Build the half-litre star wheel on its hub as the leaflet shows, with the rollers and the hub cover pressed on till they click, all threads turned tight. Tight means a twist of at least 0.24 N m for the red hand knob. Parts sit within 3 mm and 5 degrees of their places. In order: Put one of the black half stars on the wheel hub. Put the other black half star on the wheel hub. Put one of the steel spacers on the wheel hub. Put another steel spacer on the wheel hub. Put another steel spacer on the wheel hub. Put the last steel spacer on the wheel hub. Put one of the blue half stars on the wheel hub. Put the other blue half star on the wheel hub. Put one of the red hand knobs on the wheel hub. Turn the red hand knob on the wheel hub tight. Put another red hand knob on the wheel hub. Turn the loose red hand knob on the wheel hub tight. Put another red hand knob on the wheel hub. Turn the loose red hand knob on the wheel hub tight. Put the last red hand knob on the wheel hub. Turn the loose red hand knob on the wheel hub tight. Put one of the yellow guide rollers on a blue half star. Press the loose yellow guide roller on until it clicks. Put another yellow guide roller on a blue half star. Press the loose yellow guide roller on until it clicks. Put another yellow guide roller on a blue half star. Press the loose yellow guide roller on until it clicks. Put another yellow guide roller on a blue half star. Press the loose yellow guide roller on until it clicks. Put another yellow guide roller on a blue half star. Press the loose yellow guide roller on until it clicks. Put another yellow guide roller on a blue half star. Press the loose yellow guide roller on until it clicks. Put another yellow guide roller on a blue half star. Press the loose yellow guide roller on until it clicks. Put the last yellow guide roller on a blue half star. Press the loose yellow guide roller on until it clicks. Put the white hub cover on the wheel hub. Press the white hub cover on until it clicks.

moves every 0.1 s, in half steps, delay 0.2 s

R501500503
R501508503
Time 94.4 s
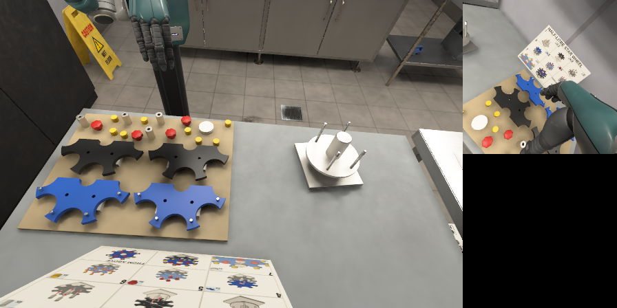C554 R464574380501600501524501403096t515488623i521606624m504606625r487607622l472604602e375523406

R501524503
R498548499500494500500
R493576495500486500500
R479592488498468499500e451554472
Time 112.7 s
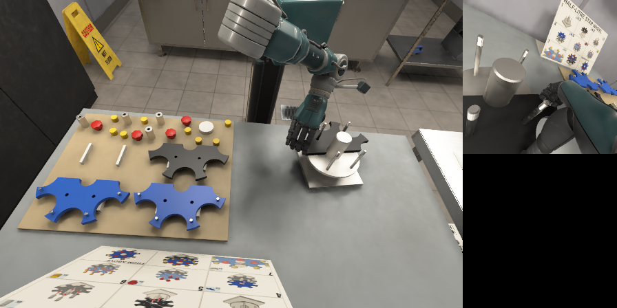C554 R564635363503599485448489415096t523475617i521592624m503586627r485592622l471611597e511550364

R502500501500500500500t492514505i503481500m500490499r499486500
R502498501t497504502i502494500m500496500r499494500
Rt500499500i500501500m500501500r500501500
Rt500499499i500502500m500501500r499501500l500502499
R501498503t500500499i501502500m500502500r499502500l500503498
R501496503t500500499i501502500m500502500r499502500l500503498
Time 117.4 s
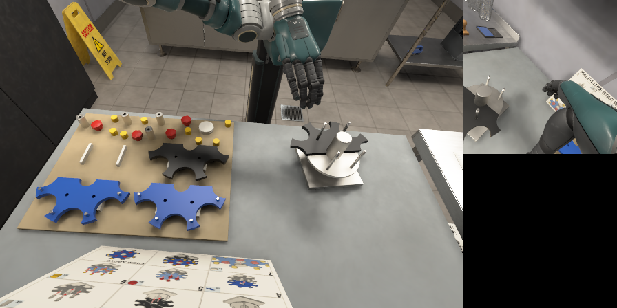C554 R541584359513599494533490406096t515479618i521615619m504615621r487616617l472613596e447548406

R439562492499428502500
R438558489499426502500
R436556488500424500500
R432556487500422500500
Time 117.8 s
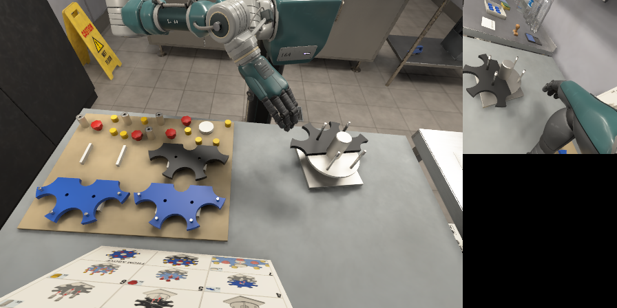C554 R528600357514599502575491434096t515479618i521615619m504615621r487616617l472613596e436571415

R430558488497418501500
R427560489497412501500
R423562488499408502500
R423564488499408502500
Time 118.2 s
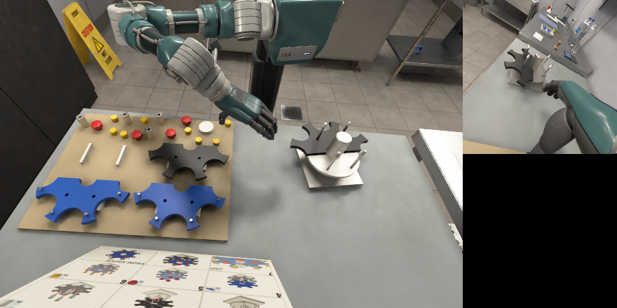C554 R511614354511599510599490490096t515479618i521615619m504615621r487616617l472613596e436575413

R423566488499408502500
R431562491499416502500e534492438
R443556493499430504500e530496449
R463548496497452503500e522500466
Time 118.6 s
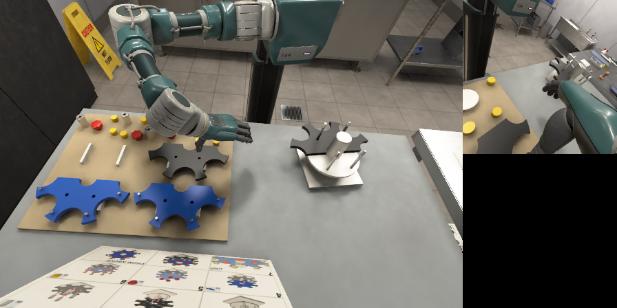C554 R496626352504599514589490545096t515479618i521615619m504615621r487616617l472613596e441573403

R481540499499474504500e516502476
R494524500499490502500
hold
R501500503
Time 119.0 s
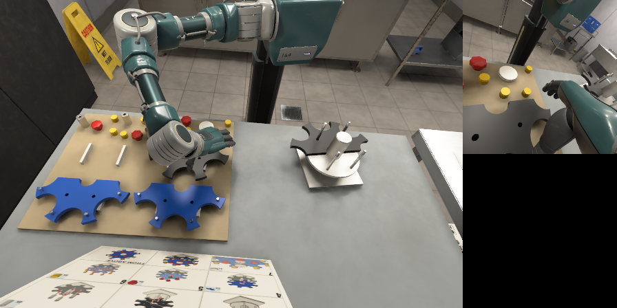C554 R487637351499599514567491574096t515479618i521615619m504615621r487616617l472613596e446573395

hold
hold
R504504501
R503512503
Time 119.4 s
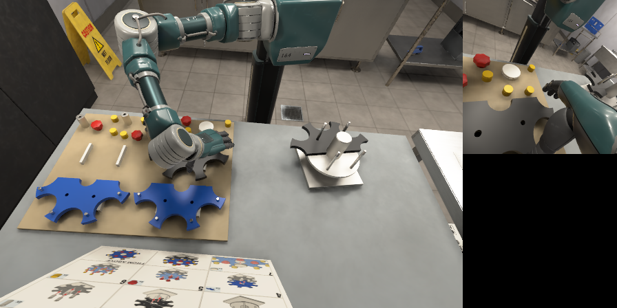C554 R487638351498599514566491575096t515479618i521615619m504615621r487616617l472613596e446573395

R503516503
R501516503
R501518503
R501520503
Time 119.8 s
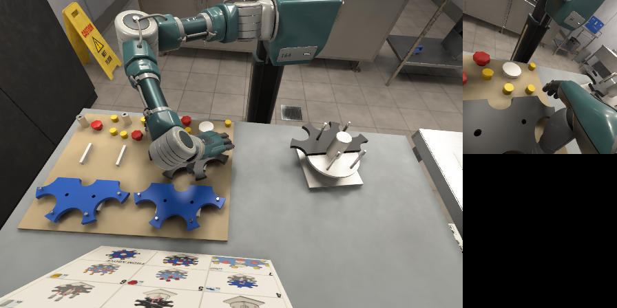C554 R487640351498599514566491575096t515479618i521615619m504615621r487616617l472613596e446574395

R503516503
R503510503
hold
R501500503
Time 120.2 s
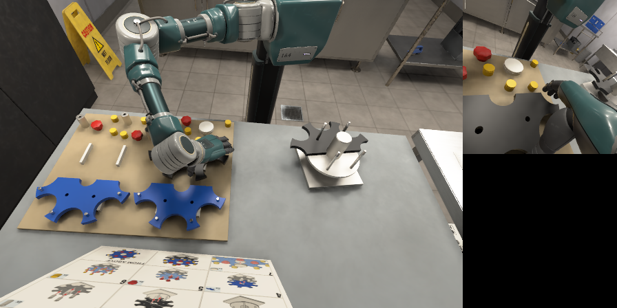C554 R487644351498599514566491575096t515479618i521615619m504615621r487616617l472613596e446575394

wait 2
Ri500490505m500487504r500489505
Ri500475506m500477504r500476506
Ri501475505m500478503r499475505
Ri502475503m500480502r499475502
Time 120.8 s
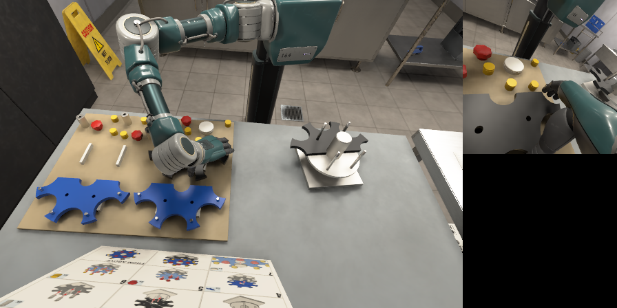C554 R487645351498599514566491575096t515479618i521609622m504608623r487610620l472613596e446575394

Ri502475500m500482501r499475500
Ri503475500m500483501r498475499
Ri503475500m499482500r498475498
Ri504475499m499480499r498475498
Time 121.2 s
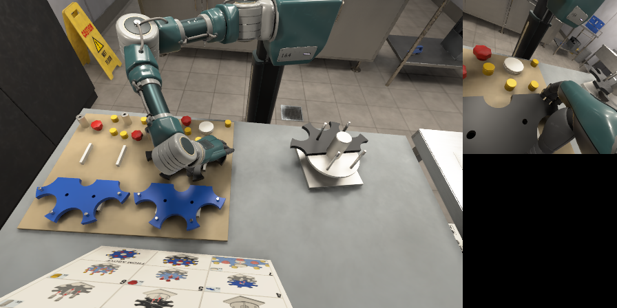C554 R487645351498599514566491575096t521476617i521593625m504588626r487591623l472613596e446575394

Ri505475499m500481498r498475497
Rt489505502r499475497
hold
hold
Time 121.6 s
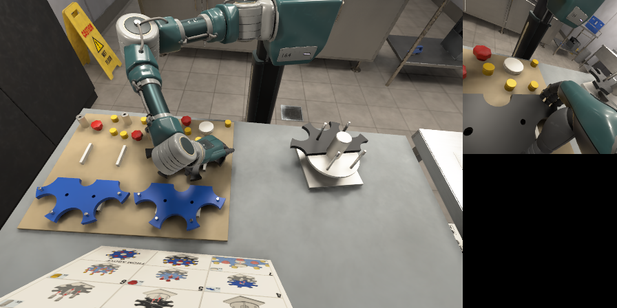C554 R487644351498599514566491575096t526474616i521592625m503584628r485588624l471613596e446575394

R502496501
R502488501
R501478503
R501468503
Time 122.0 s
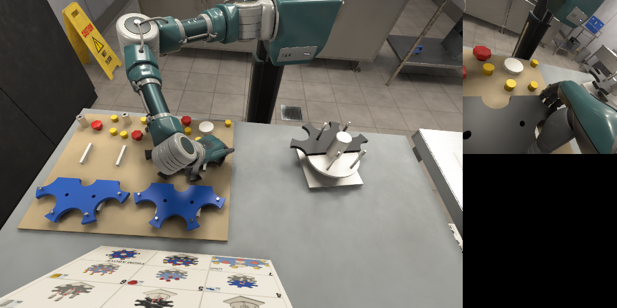C554 R487644351498599514566491575096t525471615i522589625m503582628r485586624l471613596e446575394

R501462503
R503458503
R503464503499500502500
R503474503
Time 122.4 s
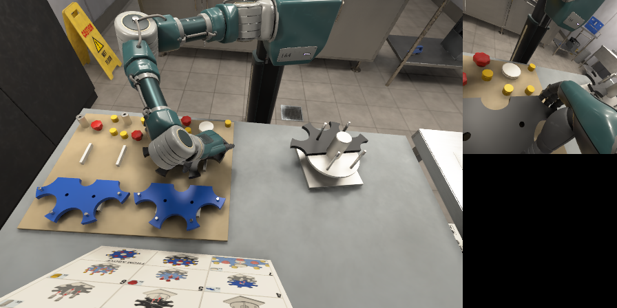C554 R487638351498599514566491575096t525471615i522589625m503582628r485586624l471613596e446574395

R501484503
hold
hold
hold
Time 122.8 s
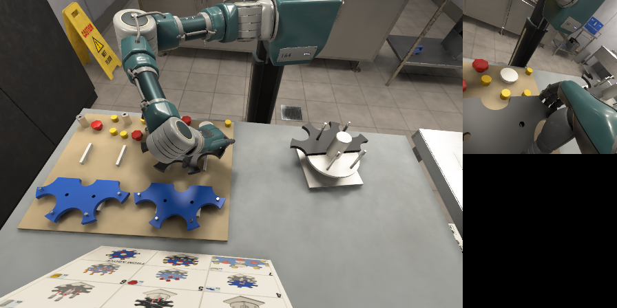C554 R487633351498599513566491575096t525471615i522589625m503582628r485586624l471613596e445573396

R508486501e503490497
R521472502499498502500e507484492
R556460500499496502500e516482480
R589456498e531476463
R615456495501496503500e545472449
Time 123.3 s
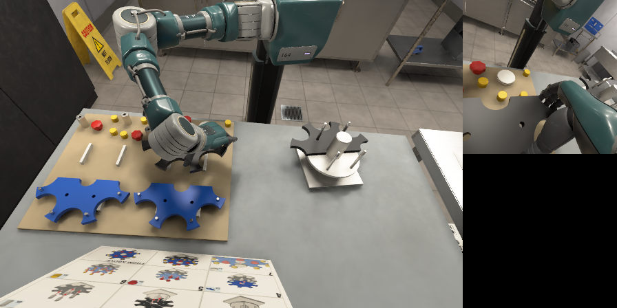C554 R490630351498599513565492575096t525471615i522589625m503582628r485586624l471613596e446572395

R626458495501494503500e553470445
R631460495500494500500e561474442
R630462496500494500500e569472443
R630464496500494500500e578472442
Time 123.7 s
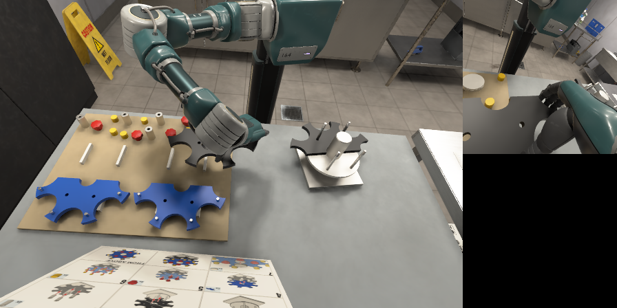C554 R513621349496599514563492578096t525471615i522589625m503582628r485586624l471613596e454566386

R631464495500494500500e585474445
R631466495500494500500e593476448
R631468495500494500500e597492449
R633468495500494500500e600506453
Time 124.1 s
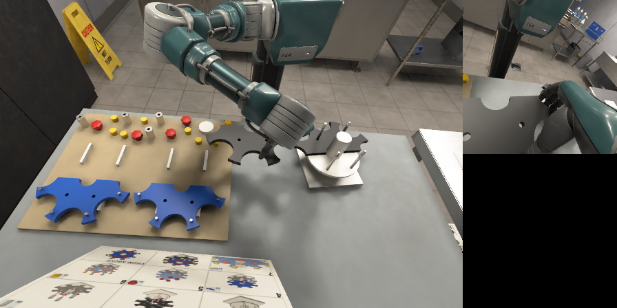C554 R543613347495599514559491580096t525471615i522589625m503582628r485586624l471613596e475559372

R633470495500494500500e605520455
R633470495499494502500
R630472496499494502500
R632476497e628520479
